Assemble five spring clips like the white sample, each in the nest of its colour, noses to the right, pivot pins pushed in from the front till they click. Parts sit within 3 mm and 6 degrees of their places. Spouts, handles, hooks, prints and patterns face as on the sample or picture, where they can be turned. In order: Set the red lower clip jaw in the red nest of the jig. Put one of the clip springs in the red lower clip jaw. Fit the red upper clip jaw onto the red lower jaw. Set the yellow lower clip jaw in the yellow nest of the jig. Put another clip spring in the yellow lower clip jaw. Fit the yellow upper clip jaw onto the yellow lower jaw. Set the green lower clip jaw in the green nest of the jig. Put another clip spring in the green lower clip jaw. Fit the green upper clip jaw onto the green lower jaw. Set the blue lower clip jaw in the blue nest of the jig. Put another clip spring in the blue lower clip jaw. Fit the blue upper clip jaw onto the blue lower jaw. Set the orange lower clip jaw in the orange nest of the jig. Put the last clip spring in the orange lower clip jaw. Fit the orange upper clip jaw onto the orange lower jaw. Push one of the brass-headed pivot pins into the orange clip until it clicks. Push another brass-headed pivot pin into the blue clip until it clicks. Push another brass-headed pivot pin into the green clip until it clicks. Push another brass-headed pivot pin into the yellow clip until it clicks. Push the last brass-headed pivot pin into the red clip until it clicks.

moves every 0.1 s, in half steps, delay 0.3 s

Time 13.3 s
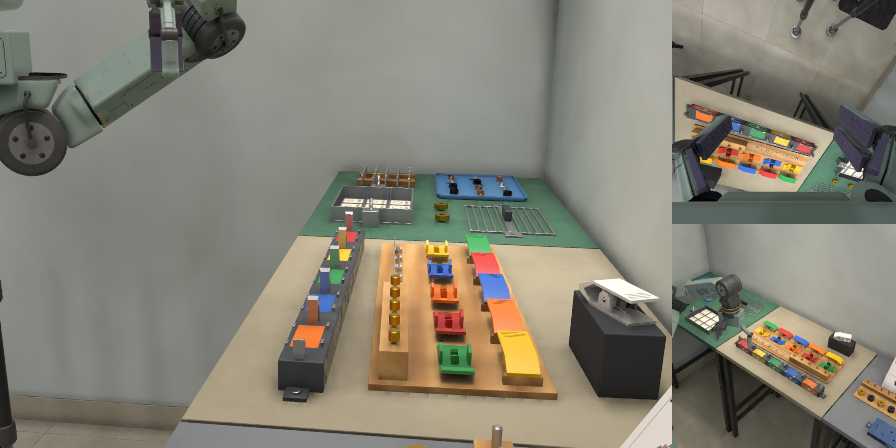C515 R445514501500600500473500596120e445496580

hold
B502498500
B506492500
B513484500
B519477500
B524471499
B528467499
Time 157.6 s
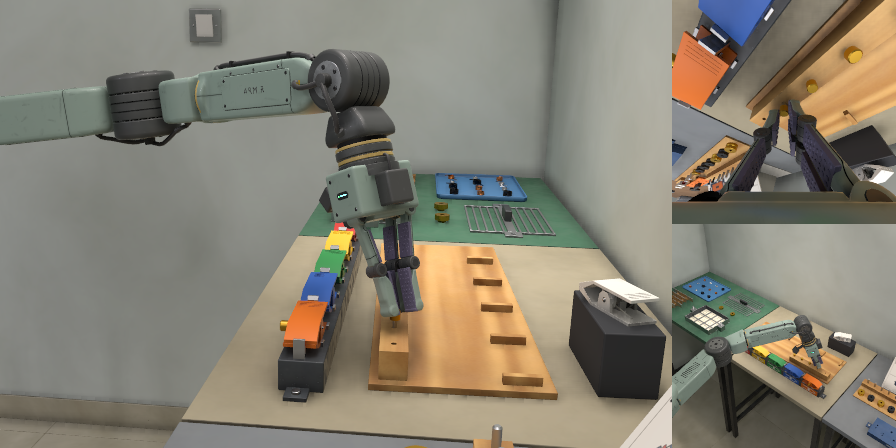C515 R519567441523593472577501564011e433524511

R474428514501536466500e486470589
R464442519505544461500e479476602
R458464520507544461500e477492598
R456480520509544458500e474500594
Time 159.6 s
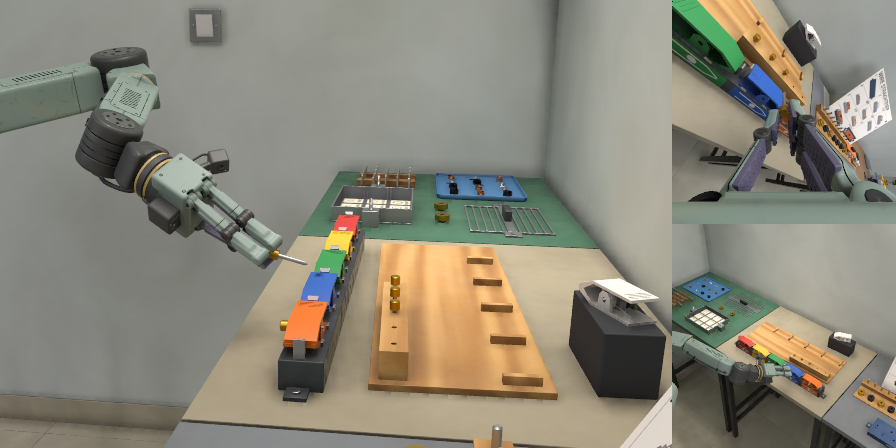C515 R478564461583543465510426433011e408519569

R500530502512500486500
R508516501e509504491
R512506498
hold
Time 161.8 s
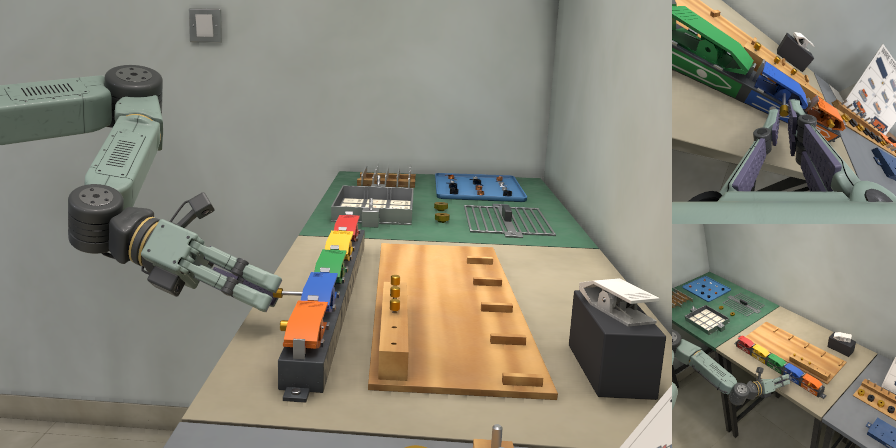C515 R480576462591529471492442419011e414527565

R512500498
R512500498
R512500498
R512500498
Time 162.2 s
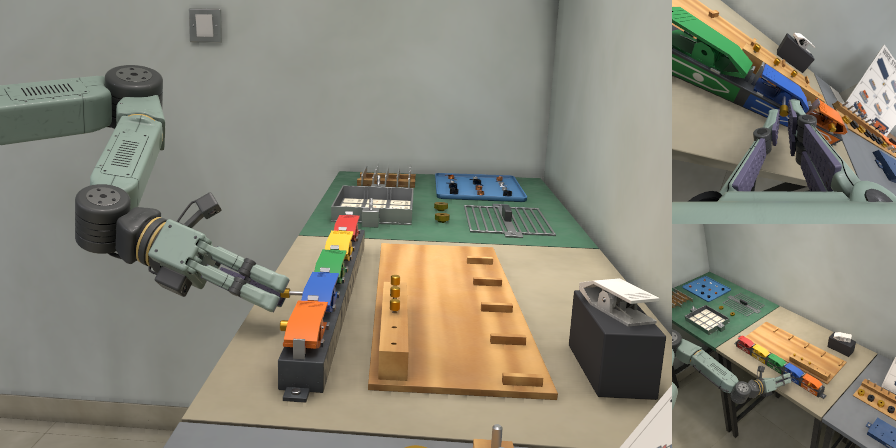C515 R482576462591529471492442419011e414528564

R514500498
R518502500
R520504497
R520504497
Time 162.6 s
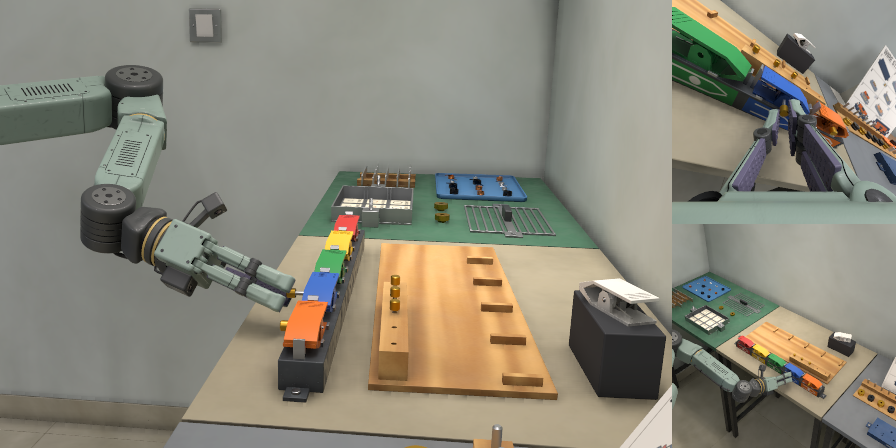C515 R484576462591529471492442419011e415527564

R520506497
R520506497
hold
hold
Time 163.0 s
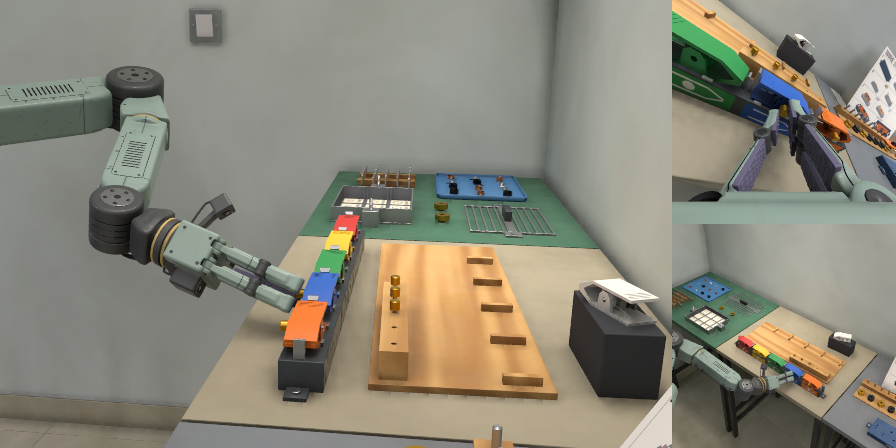C515 R487576462591529471492442419011e415528563

hold
R508502501
R502500502
R498500502
R496500501
hold
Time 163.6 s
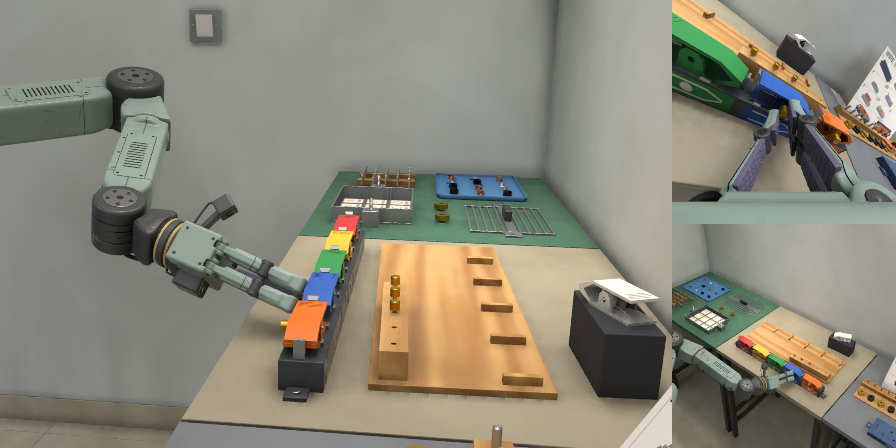C515 R487576462591529471492442419011e415528563

hold
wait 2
R498500500500500500513
hold
hold
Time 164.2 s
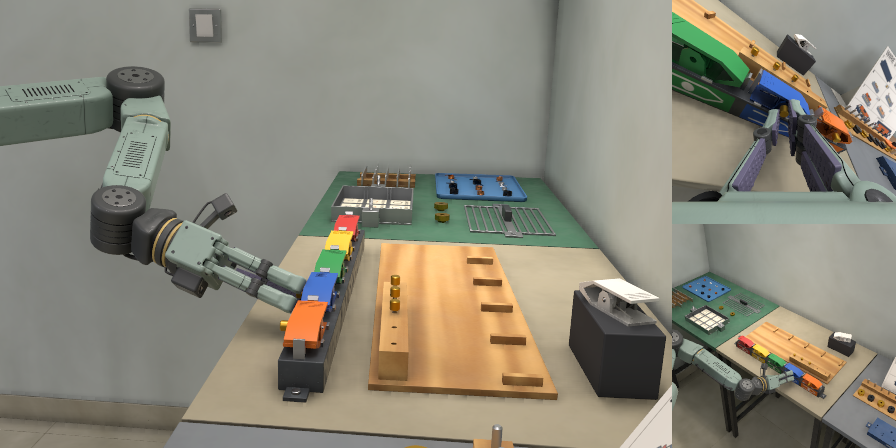C515 R487576462591529471492442419011e415528563

hold
hold
hold
R490496503
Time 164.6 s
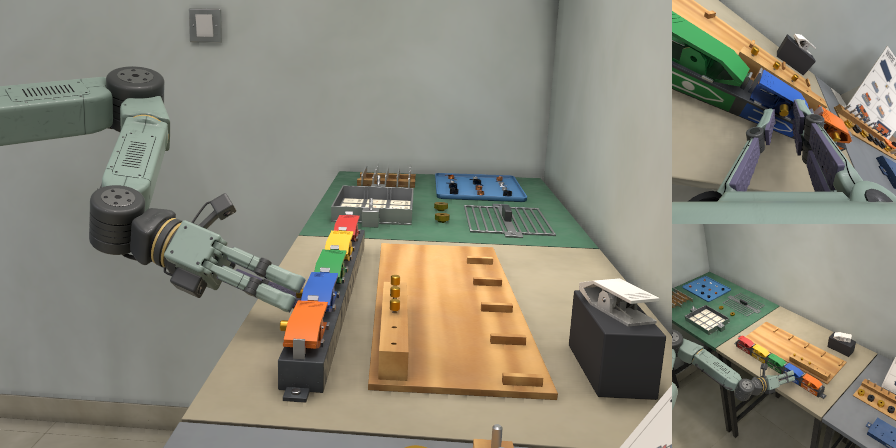C515 R487576462591529471492442419024e415528563

R481486507
R486464504495500507500e487466510
R502442500486500514500e483450508
R514434496475498526500
R520438495467496537500
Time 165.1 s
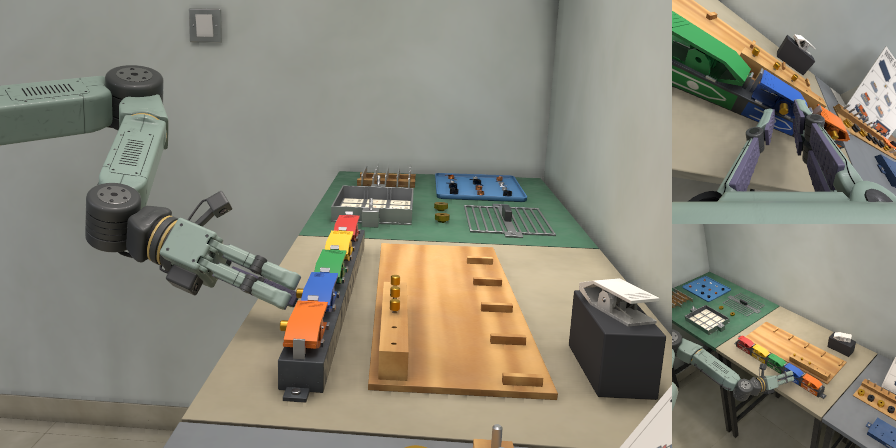C515 R485575462591529471492442419024e414527564

R523448493463492541500
R527460490463490543500
R527474490463488541500
R529478490463484541500
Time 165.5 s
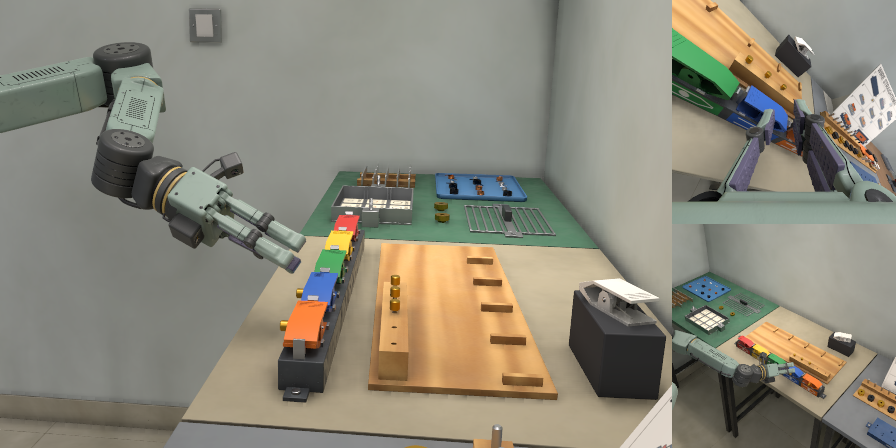C515 R488561462584542466509427433024e409514567

R531486490465482541500
R531492490467480541500
R531498490469476542500e523506473
R531502490471474540500e524508471
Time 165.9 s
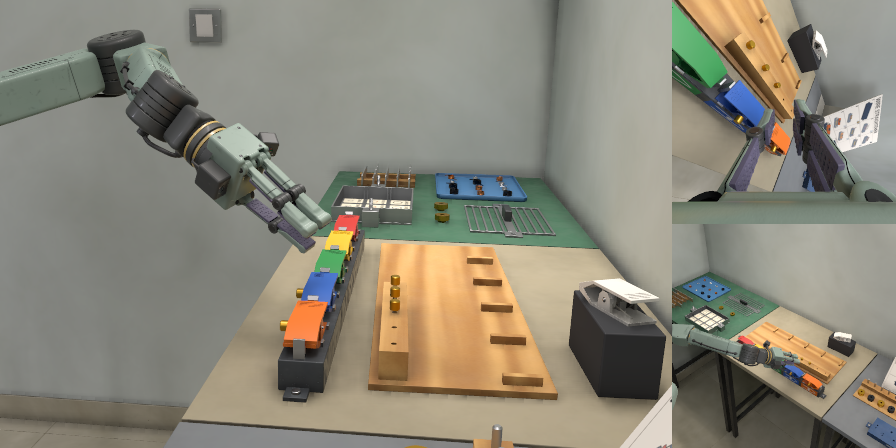C515 R493555460574555461536419454024e410512565

R533502490473470540500
R533508492475468542500
R533510492477466541500
R533512492481464539500
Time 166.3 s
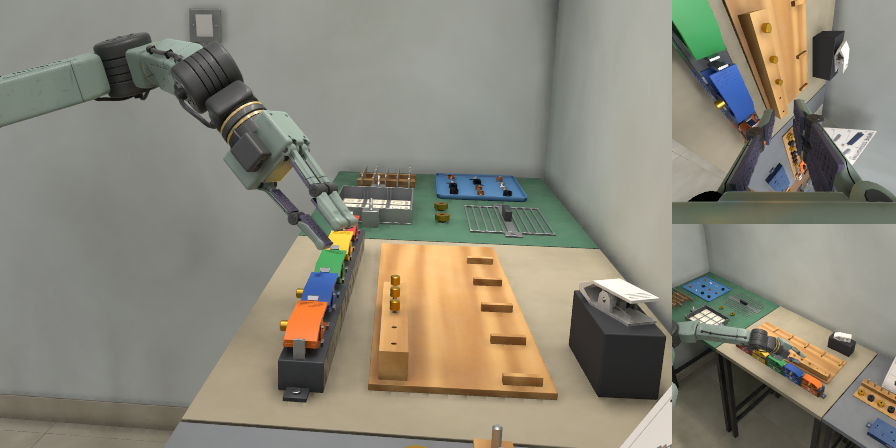C515 R501554457560568458570430486024e416515558

R535514489483462539500e529504446
R535516489487462538500e528500440
R531518492491462538500e529504434
R529520492491460538500e527502430
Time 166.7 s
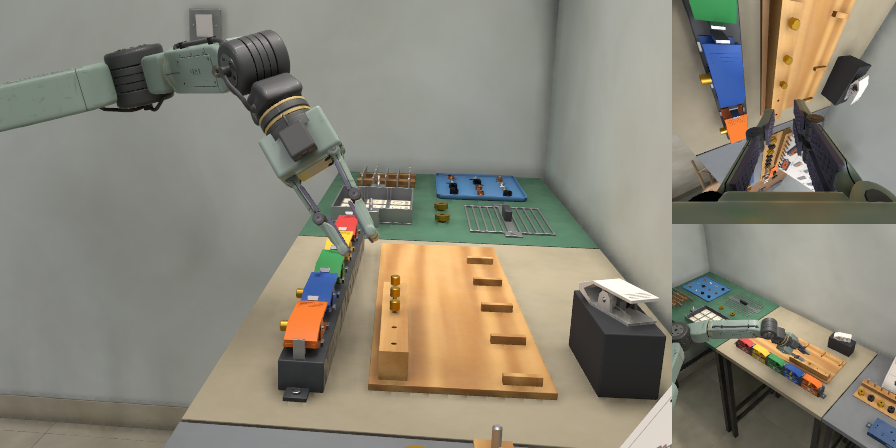C515 R509556455547579460588455517024e423517547

R529524492495458537500
R527524492499460536500
R519522493500470528500
R512518496500480516500
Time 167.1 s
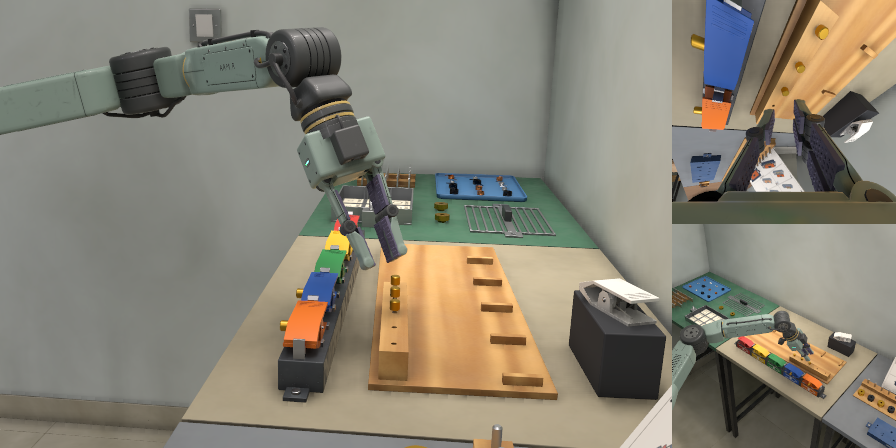C515 R516561453533588466587485546024e429518531

R506512501501490508500
hold
hold
R500498500
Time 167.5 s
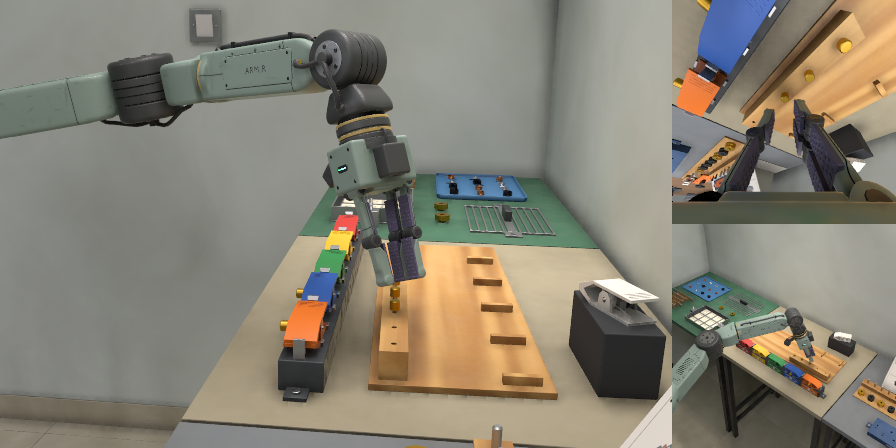C515 R519565452523593471578501563024e432520520

hold
hold
hold
R500512500
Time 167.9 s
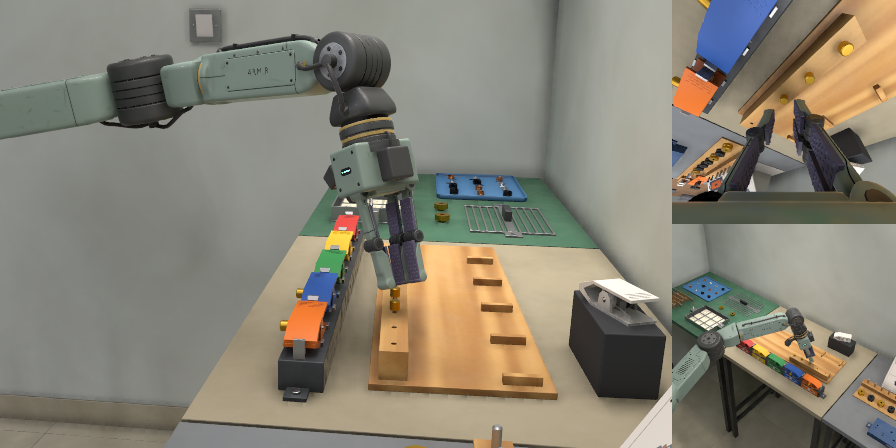C515 R519565452522593472577501563024e432520520

R500524500
R500528500
R500526500
R500516500
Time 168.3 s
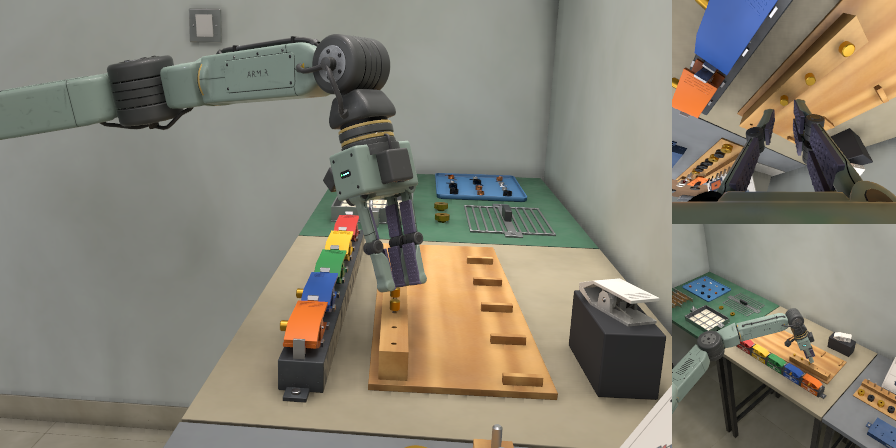C515 R519567452522593472578500563024e432521520

hold
hold
R500500500500500500476
hold
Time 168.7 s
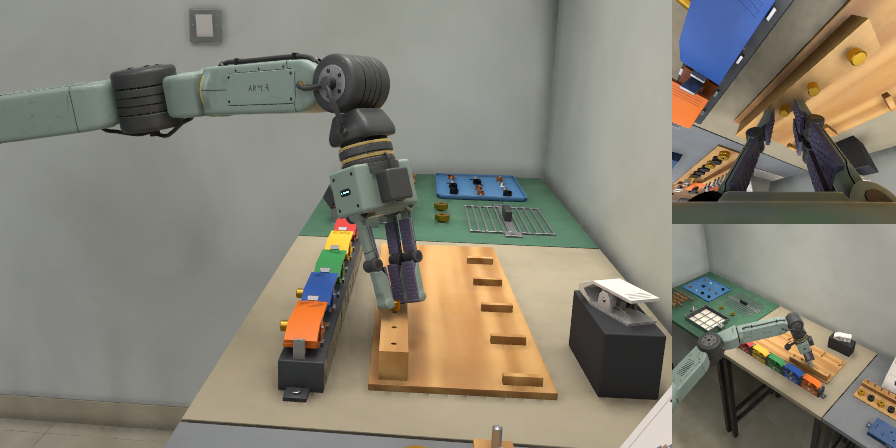C515 R519571452522593472577500563024e432523521

R500500500
hold
hold
hold
hold
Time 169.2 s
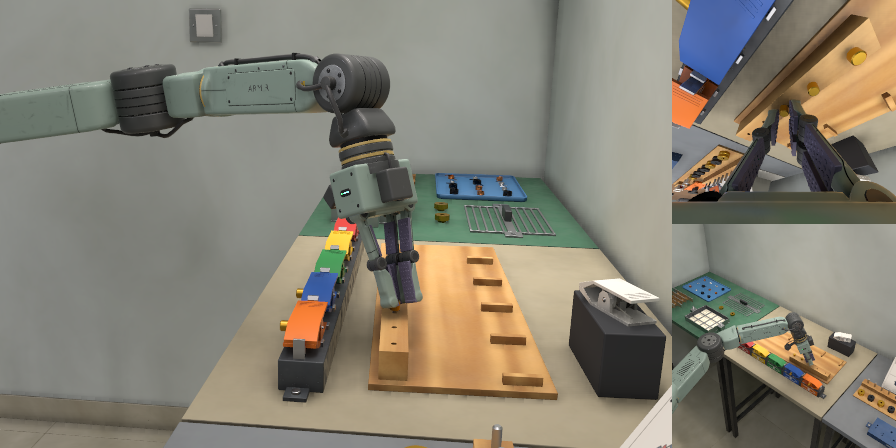C515 R519571452522593472577500563012e432523521

hold
R500484500
R500468500e497478494
R500454500500500498500
R498450502499506494500
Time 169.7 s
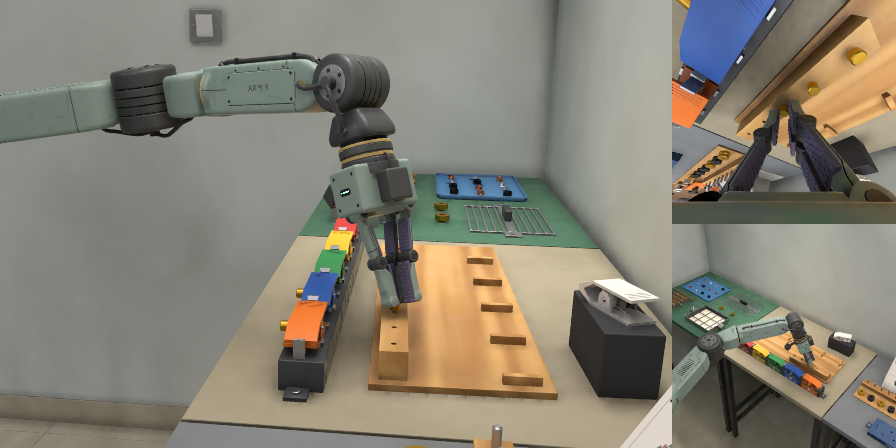C515 R519571452522593472577500563011e432523521

R489456510500518484500
R480466517500532472500
R469472524501540464500
R463480527503540463500e467492599
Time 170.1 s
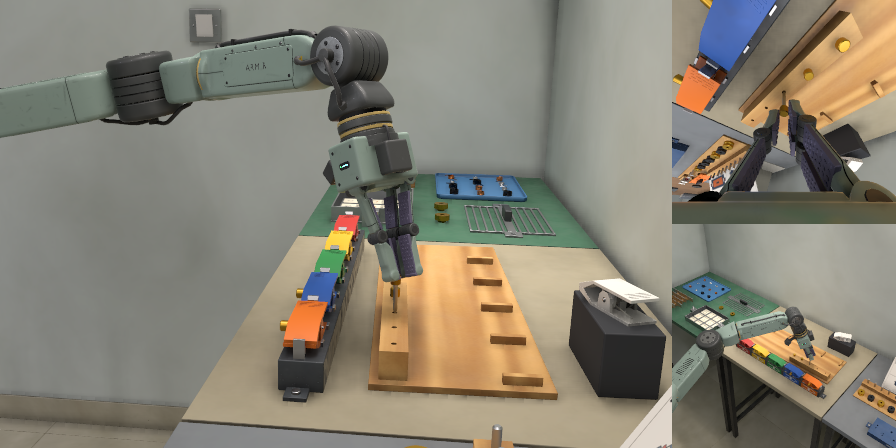C515 R519562452524593471579499562011e431519521

R460486530507540463500e462494594
R460488534511540462500e459498586
R460492534513538464500e458504578
R458496536515538462500e453502575
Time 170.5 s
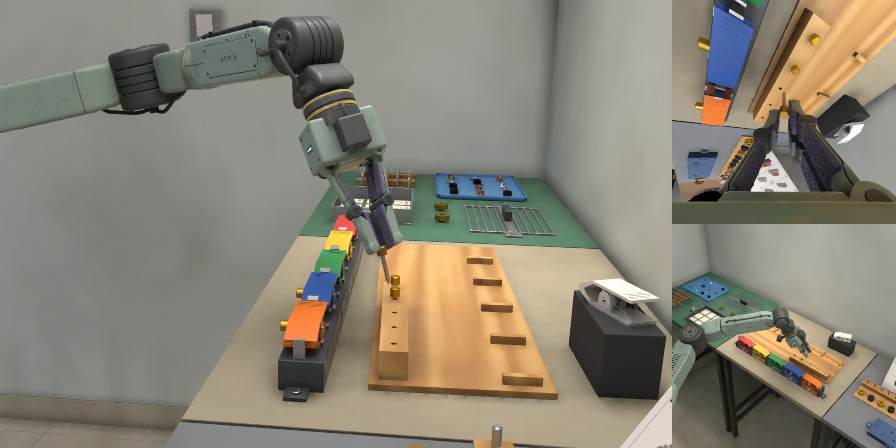C515 R512556458540584464589472535011e423516546

R456500536519536461500e451502571
R456500536521534461500e452504563
R458504536523532461500e449502559
R458508536525530460500e449500553
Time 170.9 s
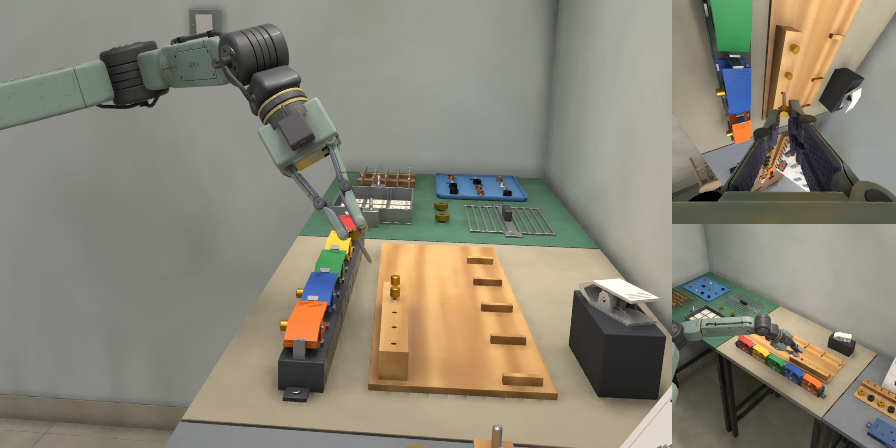C515 R504554465551576459584447508011e415516559

R458510536529528460500e448496547
R459514538531526460500
R462516535531522462500
R464520535533518461500
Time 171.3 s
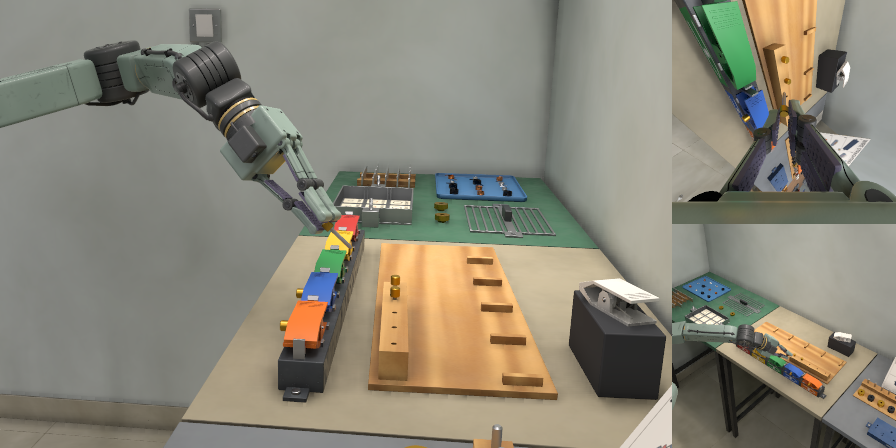C515 R493555473564564458559424475011e401516575

R464528535535516459500
R468530533535514459500
R472538530537512459500
R475546527537510459500
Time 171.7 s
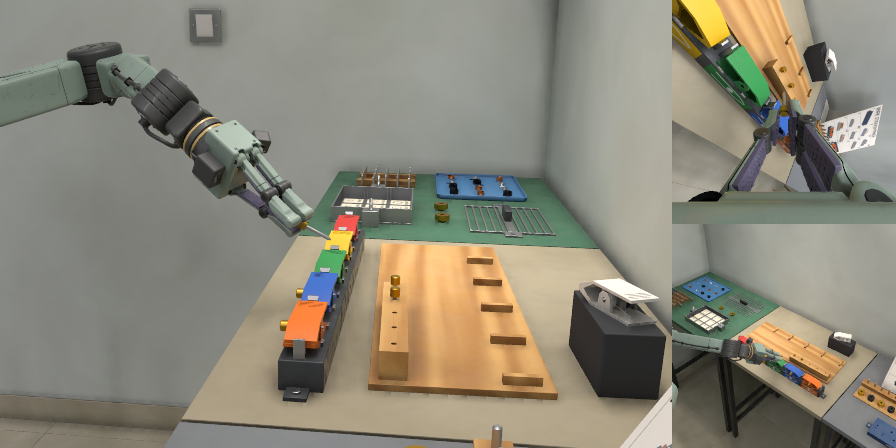C515 R485559481576552461528420448011e391520584

R483552520533506461500
R492552513528502468500
R499542506518500481500
R504530501507500491500
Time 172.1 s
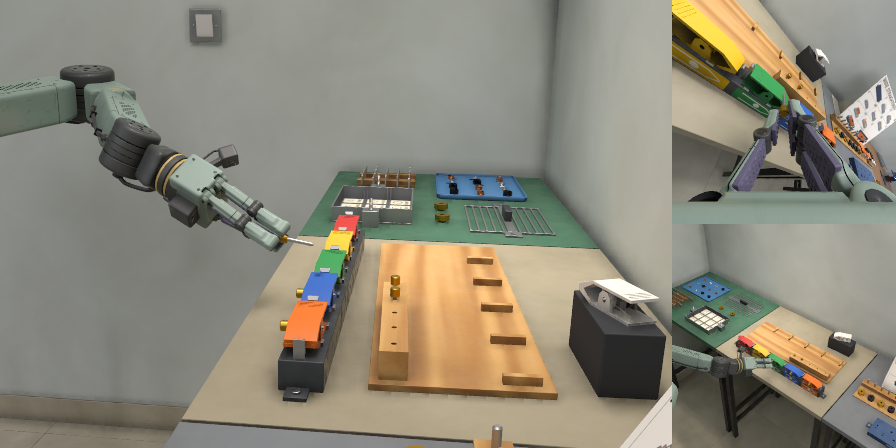C515 R478568488587537466499433426011e385534589

R510514499502500498500
R510504499
R508500501
hold
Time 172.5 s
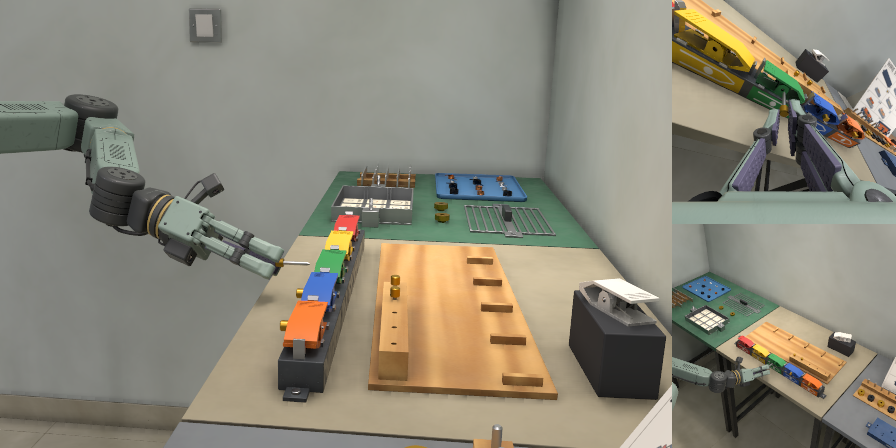C515 R478576489591529469491442419011e386543588

hold
hold
hold
hold
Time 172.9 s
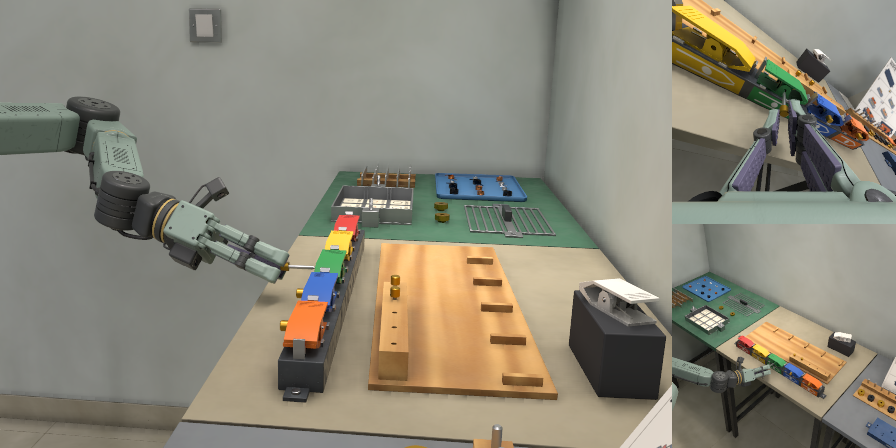C515 R480576489591529470491442419011e386542588

hold
R502498498
R506498497
R510500499
R512500498
R512500498
R510500499
R510500499
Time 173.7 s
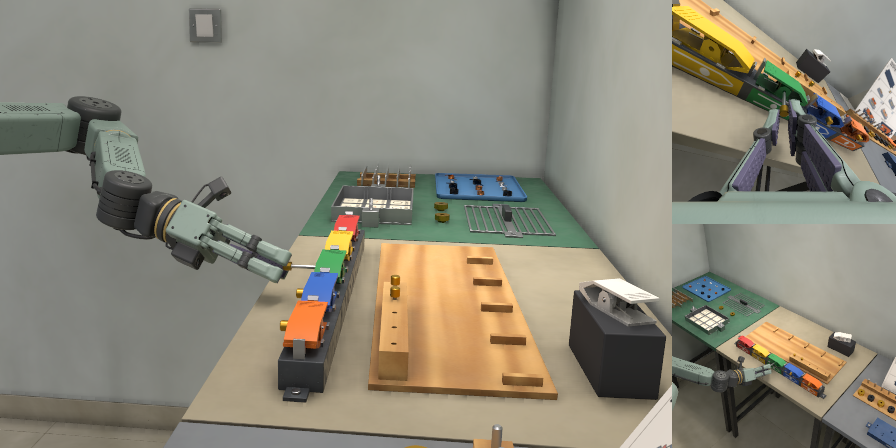C515 R481576489591529470491442419011e387542588

R510500499
R510500499
R510500501
R512500500
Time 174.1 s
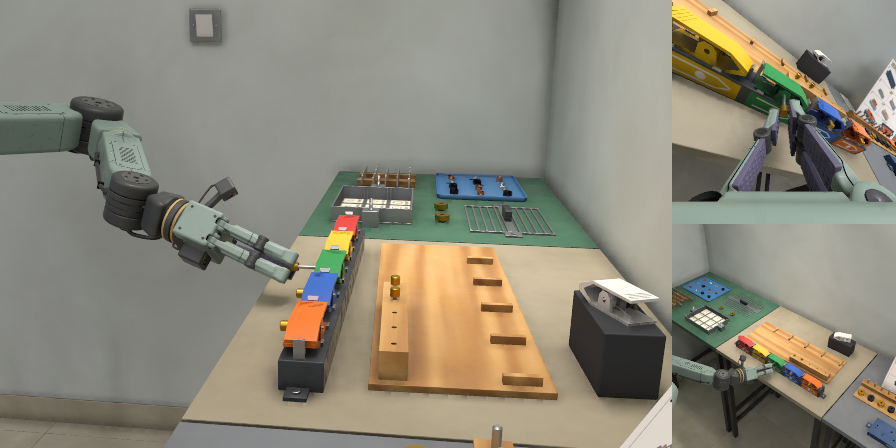C515 R484576488591529469491442419011e389542587

R514500498
R512500498
R512500498
R516502500
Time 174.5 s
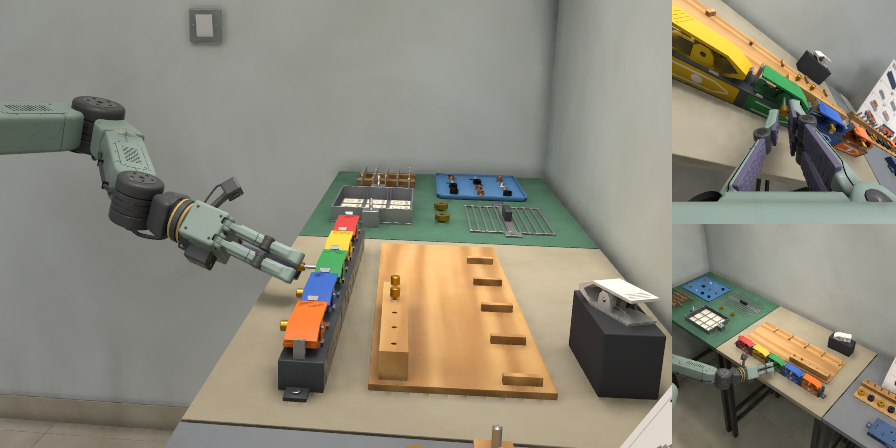C515 R485576488591529469491442419011e390542586

R518502500
R518504500
R520504497
R520506497
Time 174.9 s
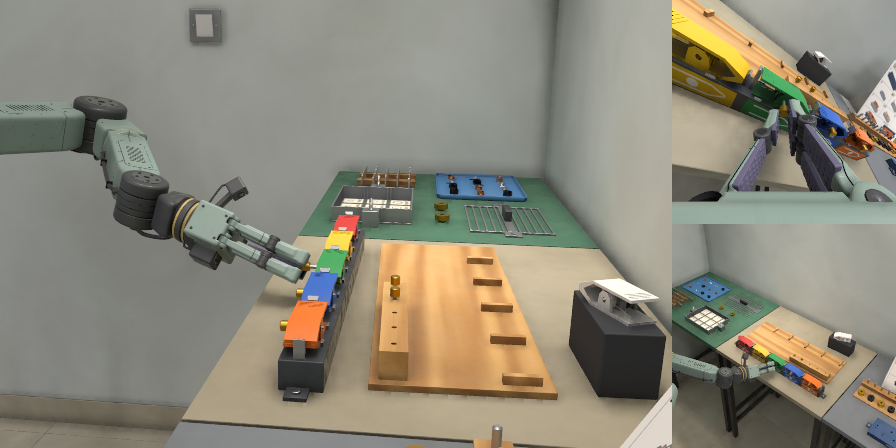C515 R488576488591529469491442419011e391542585

R518506498
R516506498
hold
hold
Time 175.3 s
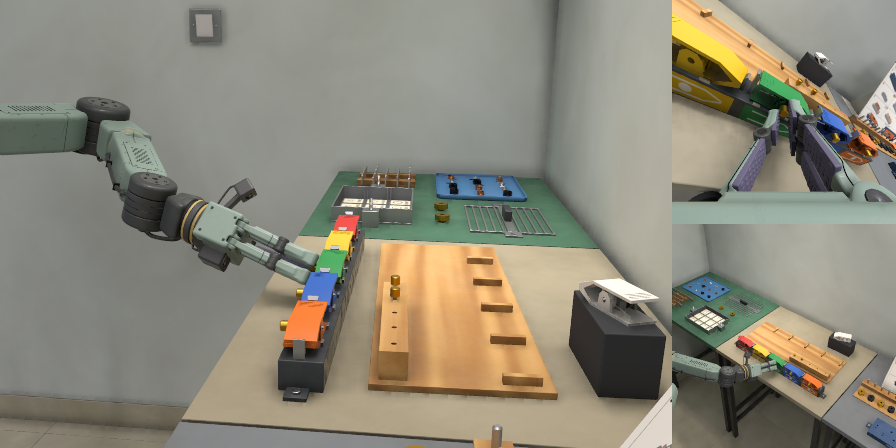C515 R490576487591529469491442419011e393542584

R508504501
R502502502
R498500502
R496500501
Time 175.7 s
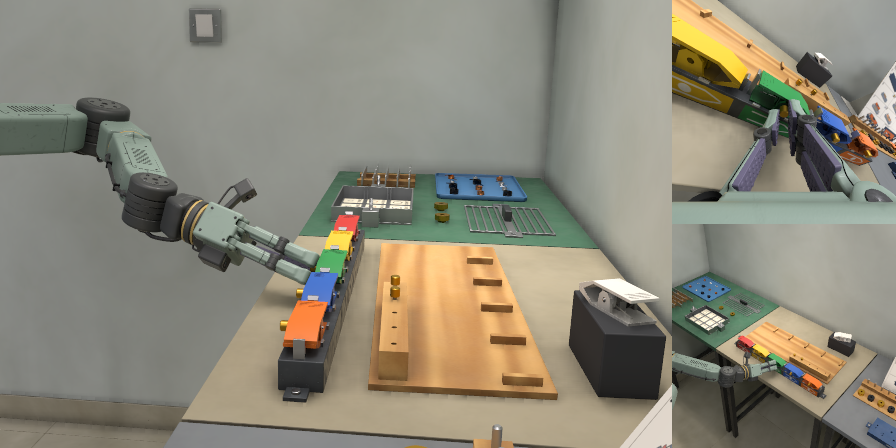C515 R490576487591528469491442419011e392542584

hold
hold
hold
hold
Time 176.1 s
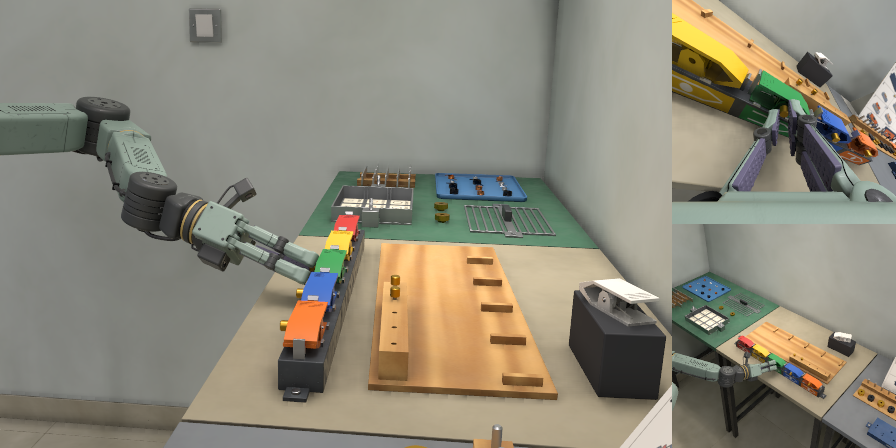C515 R490576488591529470491442419011e392542585

R498500500500500500513
hold
hold
hold
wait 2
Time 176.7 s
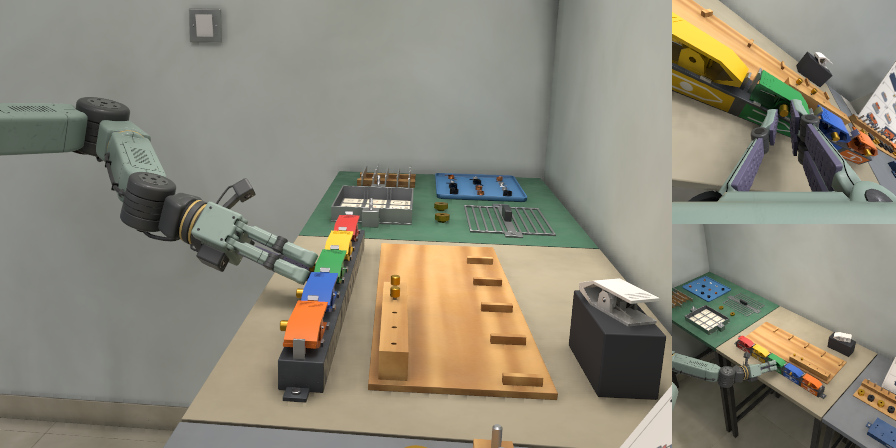C515 R490576488591529469491442419019e392542585

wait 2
R490496503
R481488507
R488464504495500507500
R502442498488500514500
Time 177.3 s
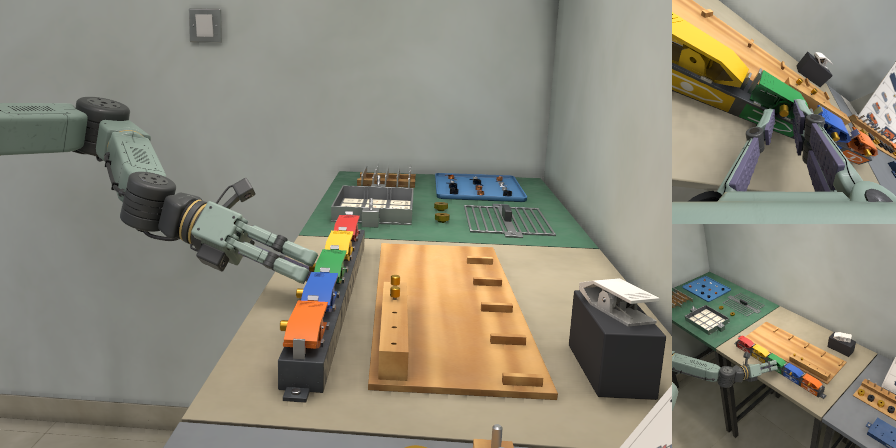C515 R489576488591529469491442419024e391542585

R511434490477498527500
R518438483467496537500
R523446479461492542500
R525460478461488543500
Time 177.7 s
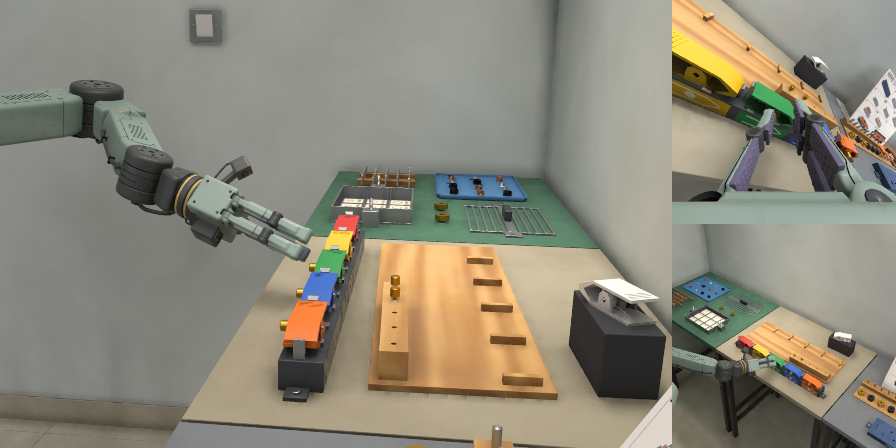C515 R488566488587536467499434425024e391529586

R527470476463486543500
R527480476465484543500
R529488478465482543500e530468466
R529492476465478543500e534486467
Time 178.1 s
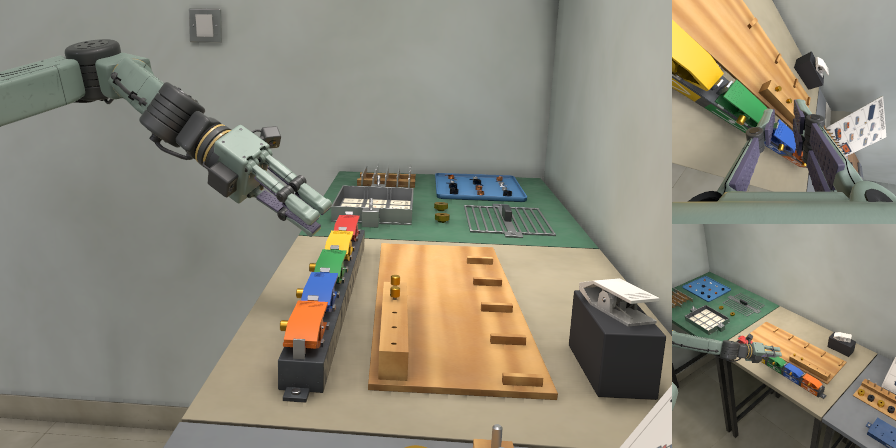C515 R494556483576552461527420447024e395513580

R529496476469474542500
R529502476473472540500
R531504476473470540500
R531508476475468542500e544506454
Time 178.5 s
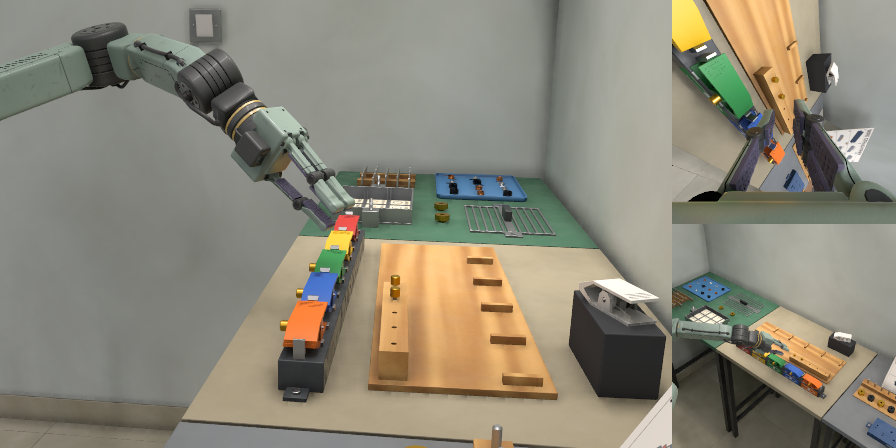C515 R500554478564565458560424475024e402510572

R531510476477466541500e543500448
R533510475481464539500e543502444
R531514478485462538500e542504440
R531518478487462540500e542502434
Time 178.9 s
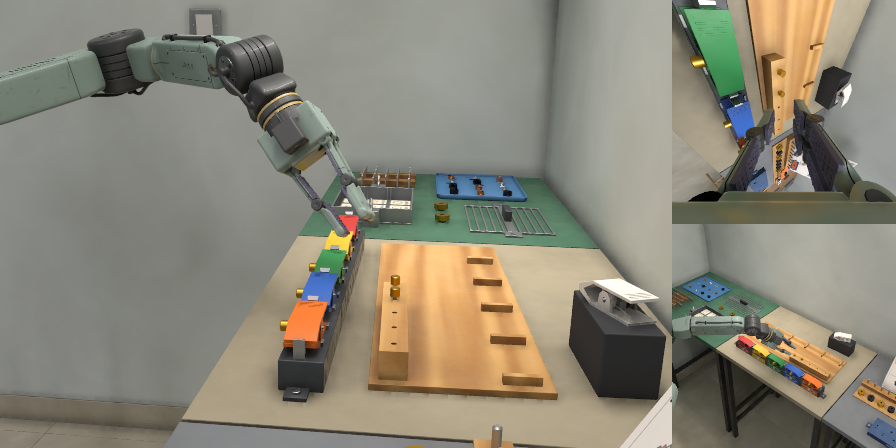C515 R507555472552575459583445505024e412512562

R531518478489460538500e539502430
R530520480491460538500e537504427
R528524480495458537500
R526524482499460534500
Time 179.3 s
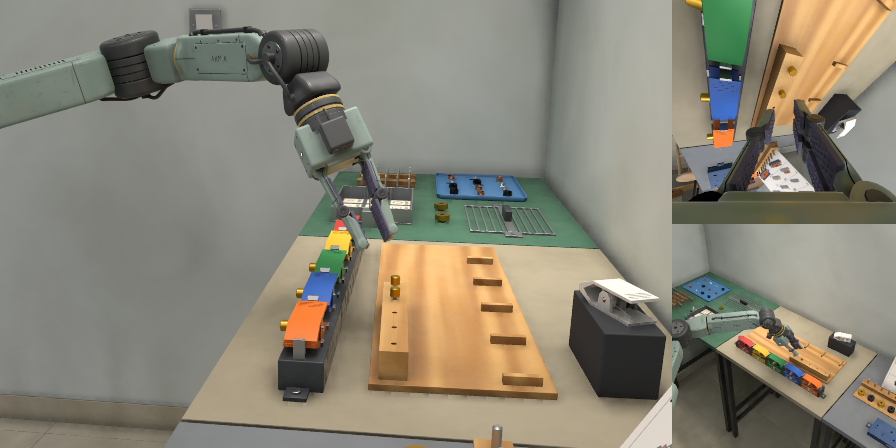C515 R514558468540584463590471532024e419512551

R518522487502470528500
R509518495502480516500
R504510499501490508500
hold
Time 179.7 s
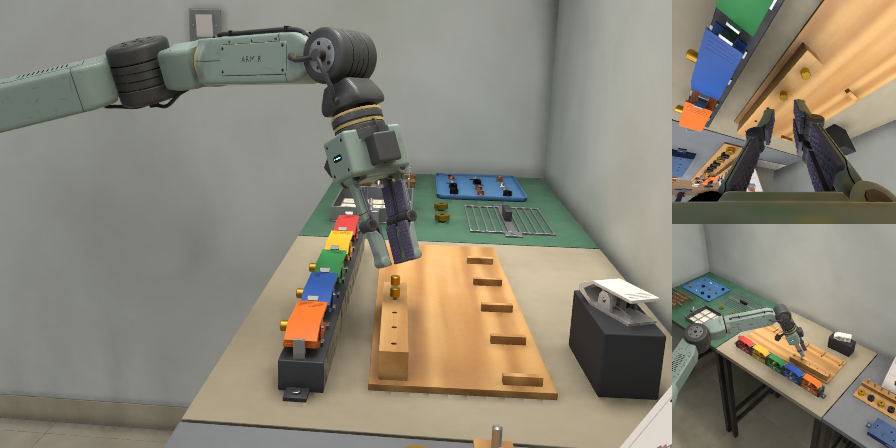C515 R519563464526592470581496558024e427514533

R500500500
R500500498500500498500
hold
hold
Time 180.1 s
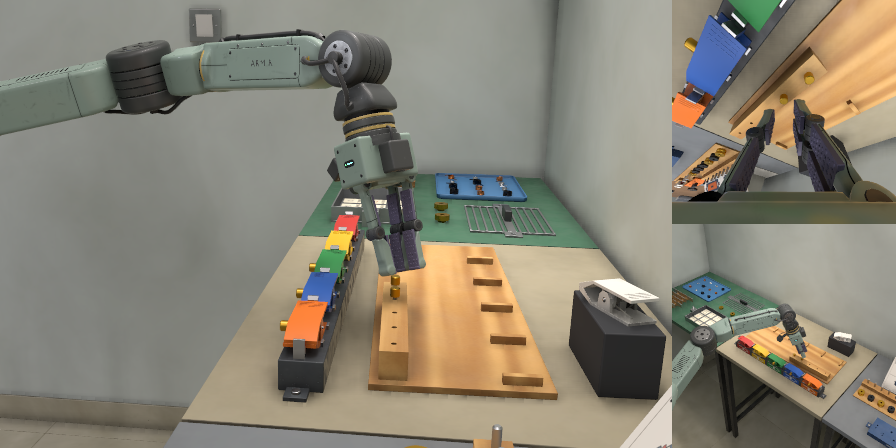C515 R520565463522593472577501563024e429516527

hold
R500512500
R500524500
R500530502
R500526502
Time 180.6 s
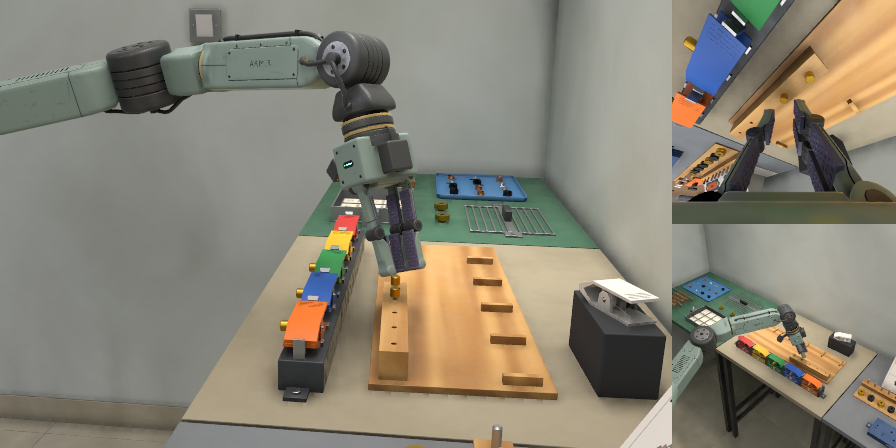C515 R520565463523593472577500564024e429516528

R500514500
hold
R500500500
R500500500500500500476
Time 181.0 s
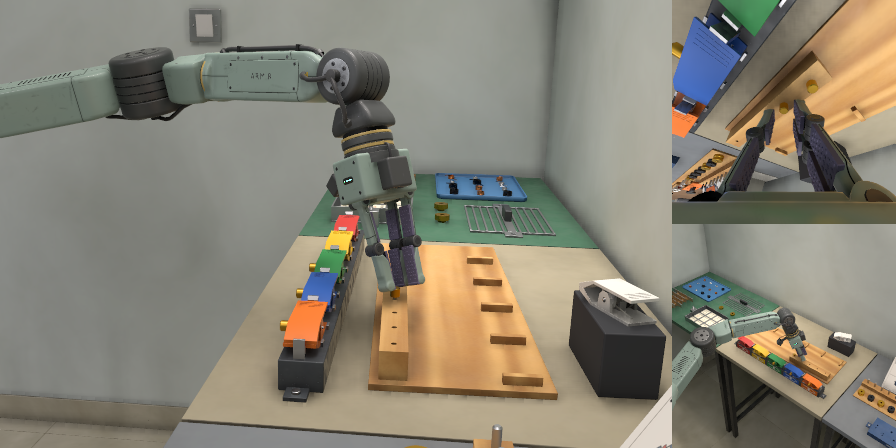C515 R520571463523593472577500563024e430519529

hold
hold
hold
hold
hold
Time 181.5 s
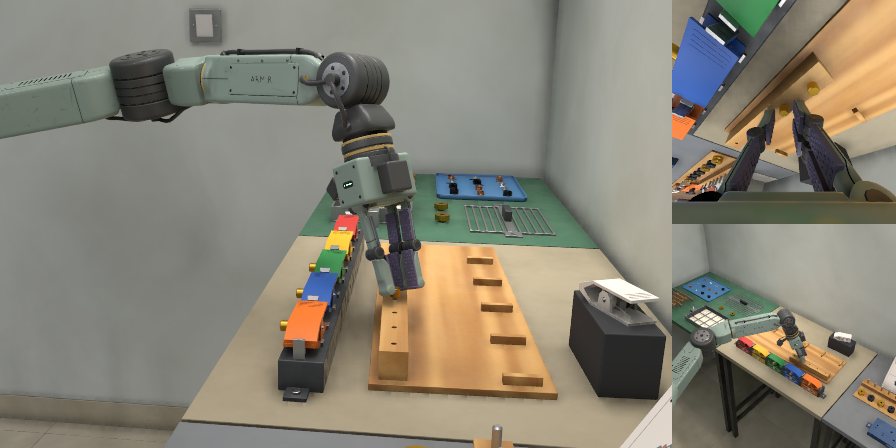C515 R520571463523593472577500564017e430519529

hold
hold
R500482500e499484494
R500462500
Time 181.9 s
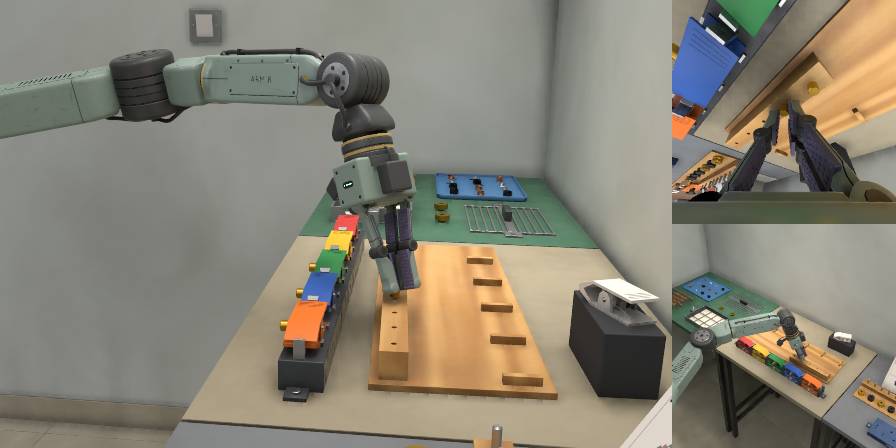C515 R520571463523593472577500564011e430519529

R498442502499504496500
R495432505499512490500
R484430518501526478500
R472442530501538466500e462468592
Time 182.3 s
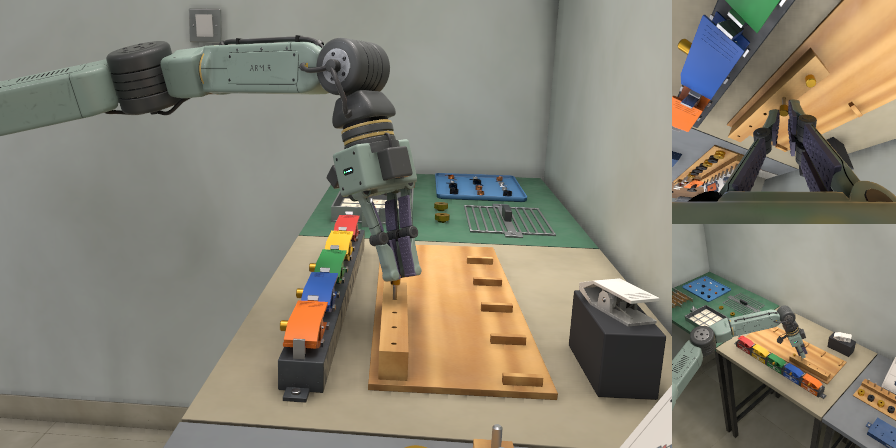C515 R520564463523593472578499563011e429515528

R465456541503542461500e450476608
R462470545507544461500e445490604
R458482548511544458500e443500600
R456488550513542458500e440508595
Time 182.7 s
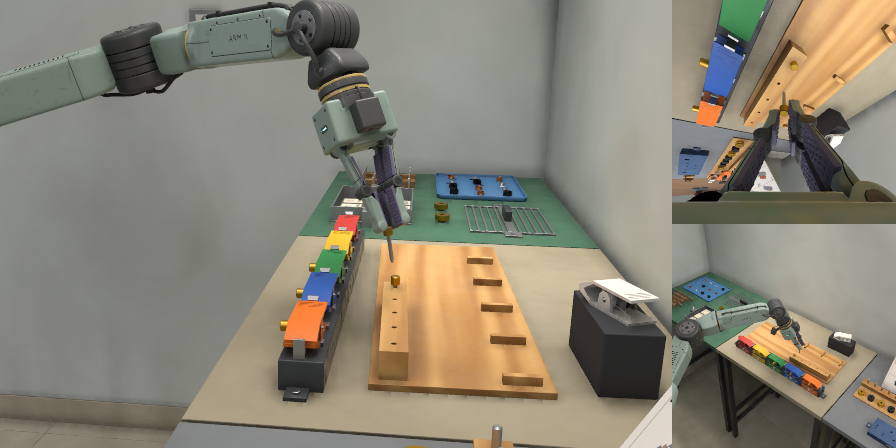C515 R515551469537586466588479542011e421509545

R457494552517540459500e437512587
R457502552519538459500e436514577
R457508552523536459500e433514572
R457510554527536458500e428516568
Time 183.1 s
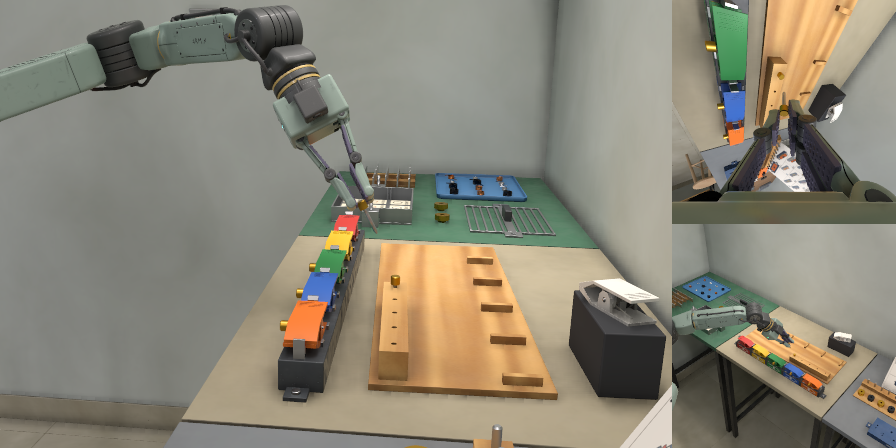C515 R505548480551576460585448509011e408509566

R459514552527532458500e429516560
R459520554529528458500
R461524554533524459500
R462528551535522459500
